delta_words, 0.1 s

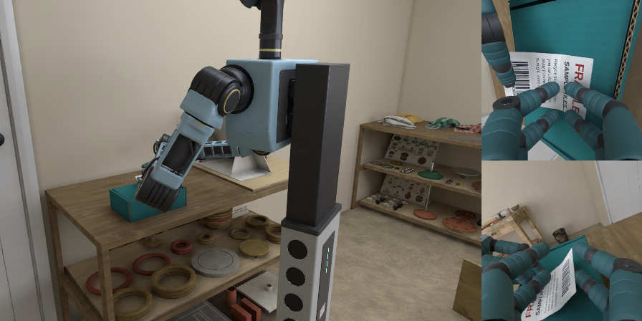R -334 434 1318, -68 16 -71, -61 42 67, 25, tips 19 -20 131, 19 20 131, -19 21 131, -19 -21 131. L -311 473 1241, -40 80 45, 54 60 -59, 5, tips 19 11 131, 19 -10 131, -19 -11 131, -19 10 131. Base. Camera 565, 1 28 96, 100 -2 0

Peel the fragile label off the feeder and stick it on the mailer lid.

R left 1 away 1 tipaway 0t500500500i500500500m500500500r500500500 L left 1 down 8 tipaway 0 open 11t500511503i500500500m500500500r500511503 B500500500
